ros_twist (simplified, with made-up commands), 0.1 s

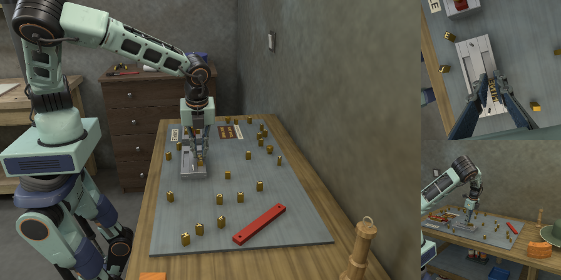R 468 -72 62, 0 25 -97, 100 0 0, 15. Base. Camera 460 -929 517, 5 90 -44, 100 -7 -3

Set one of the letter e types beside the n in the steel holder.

twist: {linear: {x: 0.000, y: 0.000, z: 0.000}, angular: {x: 0.00, y: 0.00, z: 0.00}}
gripper: {position: 0.028}
cmd_vel: {linear: {x: 0.000, y: 0.000}, angular: {z: 0.00}}
